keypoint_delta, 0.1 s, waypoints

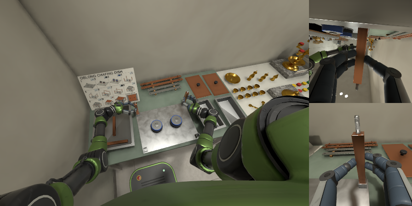R 253 799 547, -30 24 92, 95 -3 32, 14, tips 0 -16 145, 12 16 146, -12 15 146. L -149 799 456, 96 24 12, -12 1 99, 14, tips 0 15 144, 12 -17 146, -12 -16 146. Base. Camera 930, 0 85 53, 100 0 0

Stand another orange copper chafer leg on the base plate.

R500500500514499505487500496t500522490i500480491m500478489 L501499500501501487497501514t500476488i500520492m500518492 B500500500
